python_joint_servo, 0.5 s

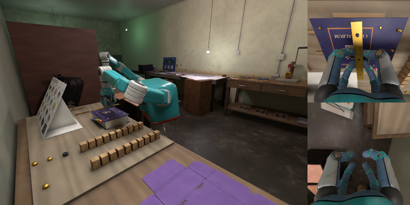R joints 121 80 -71 104 125 -111 85, 389 -291 203, -1 0 -100, 89 -46 0, 28, tips 0 -21 123, 21 0 123, 0 21 124, -21 0 123. L joints 104 67 -62 109 -67 103 -135, 420 217 110, 0 0 -100, -91 41 0, 20, tips 0 17 122, 18 0 122, 0 -16 122, -20 0 122. Torso joints 258. Base. Camera 452 1148 410, -32 -90 -30, -94 34 -1
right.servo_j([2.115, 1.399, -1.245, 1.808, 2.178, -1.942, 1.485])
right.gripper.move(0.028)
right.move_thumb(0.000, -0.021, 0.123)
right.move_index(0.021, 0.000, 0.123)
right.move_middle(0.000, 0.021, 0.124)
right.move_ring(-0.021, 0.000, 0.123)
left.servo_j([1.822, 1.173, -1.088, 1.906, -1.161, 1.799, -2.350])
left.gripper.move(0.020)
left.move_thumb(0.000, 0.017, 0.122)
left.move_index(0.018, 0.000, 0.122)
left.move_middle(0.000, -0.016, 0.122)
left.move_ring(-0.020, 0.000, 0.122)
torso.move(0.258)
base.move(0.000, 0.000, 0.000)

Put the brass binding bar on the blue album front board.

right.servo_j([2.117, 1.398, -1.244, 1.806, 2.178, -1.944, 1.485])
right.move_thumb(0.000, -0.020, 0.123)
right.move_middle(0.000, 0.020, 0.124)
left.servo_j([1.753, 1.424, -1.079, 2.042, -1.128, 1.776, -2.479])
left.gripper.move(0.005)
left.move_thumb(0.000, -0.005, 0.108)
left.move_index(-0.009, 0.002, 0.106)
left.move_middle(0.000, 0.012, 0.102)
left.move_ring(0.004, 0.002, 0.108)
